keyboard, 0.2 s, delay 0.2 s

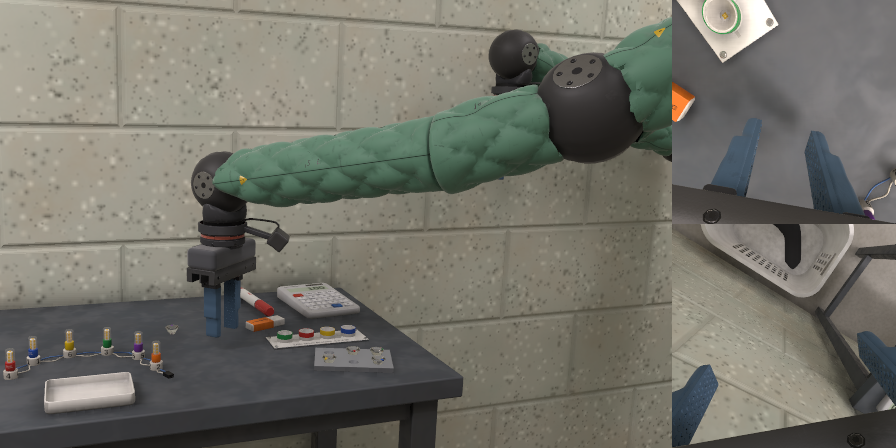R 318 129 1339, 0 100 0, -42 0 -91, 110. L -155 337 1019, 0 100 0, -42 0 -91, 36. Camera 1191, 1 18 98, 100 -3 0

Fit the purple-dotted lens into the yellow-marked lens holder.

L> a9 r3 w5
